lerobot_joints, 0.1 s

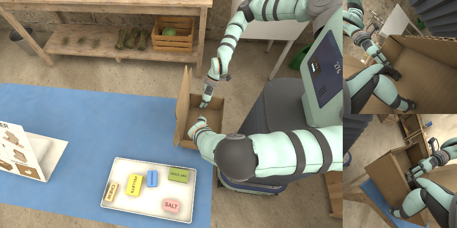R joints 51 49 -76 109 56 -47 2, 416 -86 826, 33 -12 -93, 11 99 -9, 33, tips 13 19 104, 17 65 105, 3 64 105. L joints 92 34 -129 93 33 9 32, 418 54 815, 15 -3 -99, 11 99 -1, 61, tips 12 -2 104, 18 -76 105, 3 -76 105. Torso joints 301. Base. Camera 440 425 1616, 13 -47 -87, -99 -14 -7
{"right_j1.pos": 50.9, "right_j2.pos": 48.6, "right_j3.pos": -75.7, "right_j4.pos": 108.7, "right_j5.pos": 55.5, "right_j6.pos": -47.4, "right_j7.pos": 2.0, "right_grip.pos": 41, "right_thumb_x.pos": 12.8, "right_thumb_y.pos": 18.9, "right_thumb_z.pos": 104.4, "right_index_x.pos": 17.3, "right_index_y.pos": 65.2, "right_index_z.pos": 105.2, "right_middle_x.pos": 2.9, "right_middle_y.pos": 63.9, "right_middle_z.pos": 105.4, "left_j1.pos": 91.7, "left_j2.pos": 34.2, "left_j3.pos": -129.0, "left_j4.pos": 92.8, "left_j5.pos": 32.5, "left_j6.pos": 8.8, "left_j7.pos": 31.6, "left_grip.pos": 76, "left_thumb_x.pos": 12.4, "left_thumb_y.pos": -2.2, "left_thumb_z.pos": 104.2, "left_index_x.pos": 17.7, "left_index_y.pos": -76.4, "left_index_z.pos": 105.1, "left_middle_x.pos": 3.4, "left_middle_y.pos": -76.2, "left_middle_z.pos": 105.3, "t1.pos": 300.5, "forward.pos": 0.0, "left.pos": 0.0, "turn_left.pos": 0.0}

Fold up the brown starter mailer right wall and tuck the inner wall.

{"right_j1.pos": 51.2, "right_j2.pos": 48.5, "right_j3.pos": -75.8, "right_j4.pos": 108.4, "right_j5.pos": 55.9, "right_j6.pos": -47.4, "right_j7.pos": 1.8, "right_grip.pos": 38, "right_thumb_x.pos": 12.8, "right_thumb_y.pos": 23.0, "right_thumb_z.pos": 104.7, "right_index_x.pos": 18.3, "right_index_y.pos": 65.6, "right_index_z.pos": 105.2, "right_middle_x.pos": 3.0, "right_middle_y.pos": 62.8, "right_middle_z.pos": 105.4, "left_j1.pos": 91.1, "left_j2.pos": 32.8, "left_j3.pos": -129.9, "left_j4.pos": 91.3, "left_j5.pos": 32.7, "left_j6.pos": 7.9, "left_j7.pos": 32.0, "left_grip.pos": 57, "left_thumb_x.pos": 13.0, "left_thumb_y.pos": -4.4, "left_thumb_z.pos": 104.5, "left_index_x.pos": 18.8, "left_index_y.pos": -64.5, "left_index_z.pos": 105.9, "left_middle_x.pos": 3.5, "left_middle_y.pos": -76.8, "left_middle_z.pos": 104.9, "t1.pos": 299.8, "forward.pos": 0.0, "left.pos": 0.2, "turn_left.pos": 0.0}
